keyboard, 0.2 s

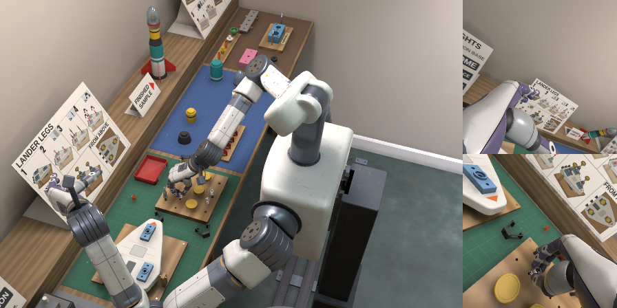R -159 1481 1227, 0 100 0, -100 0 5, 6, tips 15 36 124, 24 57 125, 6 57 125, -10 40 61, -21 40 55. L -369 1005 882, 13 26 96, 96 -26 -6, 96, tips 15 12 123, 21 -106 124, 4 -106 125, -13 -107 122, -28 -104 102. Camera 2364, 1 72 69, 100 -1 0

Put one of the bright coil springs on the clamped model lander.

R> d1 r11 s1 x6
